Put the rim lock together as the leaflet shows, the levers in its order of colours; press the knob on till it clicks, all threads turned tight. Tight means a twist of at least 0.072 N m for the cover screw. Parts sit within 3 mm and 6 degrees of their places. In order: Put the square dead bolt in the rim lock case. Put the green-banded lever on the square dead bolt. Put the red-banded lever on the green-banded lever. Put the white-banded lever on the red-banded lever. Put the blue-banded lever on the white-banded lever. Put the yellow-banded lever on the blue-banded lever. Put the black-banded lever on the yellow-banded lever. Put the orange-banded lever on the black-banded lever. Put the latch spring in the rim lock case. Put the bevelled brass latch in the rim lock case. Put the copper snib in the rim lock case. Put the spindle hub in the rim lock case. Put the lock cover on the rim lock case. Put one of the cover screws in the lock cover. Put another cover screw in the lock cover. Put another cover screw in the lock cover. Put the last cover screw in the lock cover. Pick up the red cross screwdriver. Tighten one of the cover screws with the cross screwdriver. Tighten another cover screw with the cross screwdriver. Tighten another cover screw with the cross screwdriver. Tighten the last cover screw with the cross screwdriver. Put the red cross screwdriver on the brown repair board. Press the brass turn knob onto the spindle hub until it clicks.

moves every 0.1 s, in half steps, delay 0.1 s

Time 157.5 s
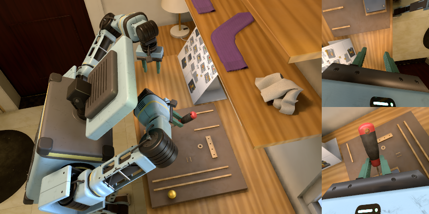C551 R514744429567574501501501400026e493678359 L485712480500600499402500522050e438684536

R483484484510430461500 L518500423502500500500
R481486486514430463500 L521502408
R477488488517432468500 L524502404e556466439
R473490491521434470500e525582370 L521502408e550466437
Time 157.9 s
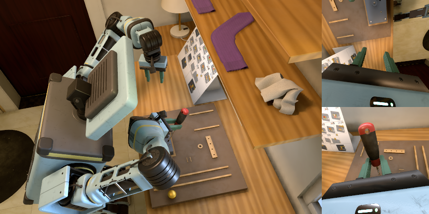C551 R510741426574551545552501414026e494675341 L489712462500600500402500522050e447678527

R470492503518450480500e534638385 L514500435
R479496506513474491500e528668416 L507502467e514494483
R498496500507490495500e512674437 L503500486
R505496494505494494500e495664453 L501500490
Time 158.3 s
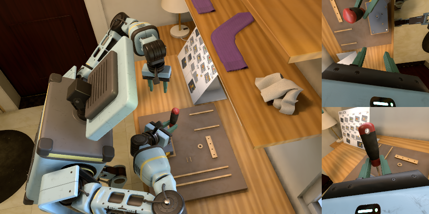C551 R505740425561536571575501434026e499700318 L492712450500600500402500522050e455673517

R500498496506492497500e483644468 L503500486500500498500
R498500496506492497500e476626480 L503500486
R503500492504494496500e472600481 L503500488
R501500494504494496500e478558482 L503500488
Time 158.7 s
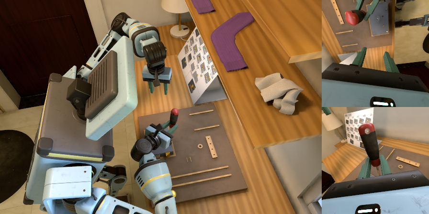C551 R505739424558532575579501438026e497731310 L492712447501600500402500522050e457672515

R496498498504492496500 L503500488
R496498498504492496500e488516481 L501502488
R496498498504490496500 L501500488
R494500497504490496500e486516483 L503500486
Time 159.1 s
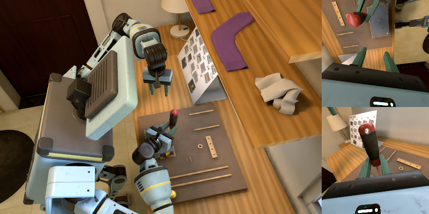C551 R505739423554528579582501443026e493740307 L493712445501600500402500522050e458672513

R496498498504492496500 L503500486
R496498498504492496500e485514484 L503500486
R496498500504490496500 L503500488
R494500497506488497500e482514480 L504502484
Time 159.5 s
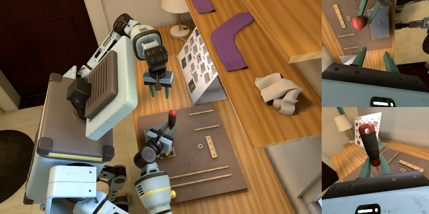C551 R504739423549524584586500449026e490742303 L493712442501600500402501522050e460671510

R487498493513474495500e464526460 L511502455
R477494488521460492500e449526443 L518500421
R479494484523462490500e457512449 L519500409
R485494486517472494500e473500465 L518502419
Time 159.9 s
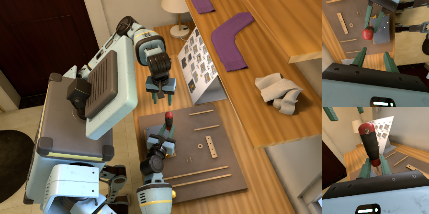C551 R501738421531512594595500469026e483747295 L496712430500600500402500522050e464669502

R492496495508484497500 L514502443
R496498500504494498500 L510502463
L504500480
hold
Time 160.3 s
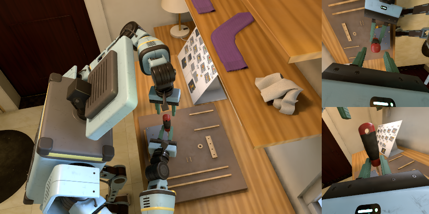C551 R499737419521505598598500479026e479746290 L499713418500600500402500522050e469668490

L500500500
hold
hold
L500516500
L498536502500500498500
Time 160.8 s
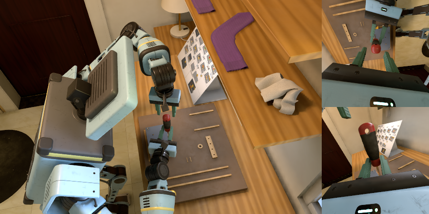C551 R499737419521505598598500479026e479747290 L499713418501600500402501522050e470668489

L498550502e505512509
L500554500
L500554500
L500552500
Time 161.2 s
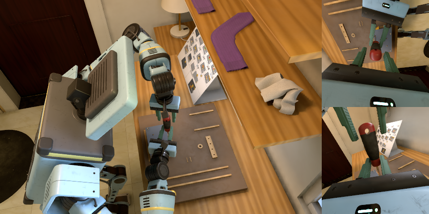C551 R499737419521505598598500479026e479747290 L499724418502600500402501522050e471671490

L500542500
L500530500
L500514500
L500506500
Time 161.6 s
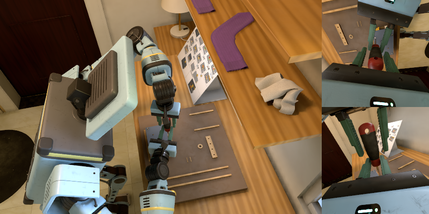C551 R499737419521505598598500479026e479747290 L499732418501600500402501522050e473676491

hold
L500500500500500500470
hold
hold
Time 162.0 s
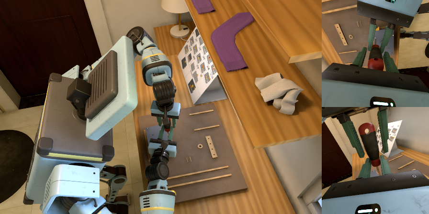C551 R499737419521505598598500479026e479747290 L499733418502600500402501522042e474676491

hold
R500500500
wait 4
L500498498
hold
hold
hold
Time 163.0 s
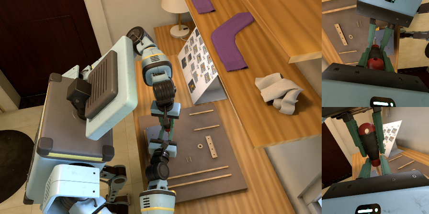C551 R499737419521505598598500479026e479746290 L499732418501600500402501522033e474676491

R500500502500500500520
hold
hold
L500500500
R499500492
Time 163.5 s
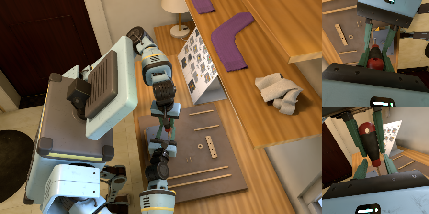C551 R499737420521505598598500479046e479747290 L499732418502600500403502522033e474676491

R493500473
R489498453
R485496432
R483496426 L500500500500490500500e496492498
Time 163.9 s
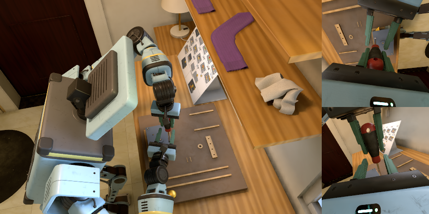C551 R498737414522505598598500478046e475744285 L499732418502600500402502522033e474676491

R485496432 L500500500500464500500e493484493
R487496446 L500500500502436500500
R492496463 L502502500500412500500e489476489
R494498477 L502502500500396502500
